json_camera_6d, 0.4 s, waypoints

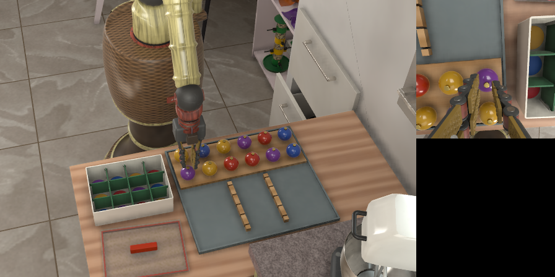R -60 71 1925, -3 68 73, -97 17 -19, 20. Base. Camera 1557, 3 -68 -73
{"arm": {"position": [-0.060, 0.071, 1.925], "rotation": [0.250, 0.715, -0.653, -0.968, 0.165, -0.189], "gripper": 0.020}, "base": [0.000, 0.000, 0.000]}

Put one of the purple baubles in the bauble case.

{"arm": {"position": [-0.062, 0.087, 1.943], "rotation": [0.249, 0.715, -0.653, -0.968, 0.166, -0.187], "gripper": 0.020}, "base": [0.000, 0.000, 0.000]}
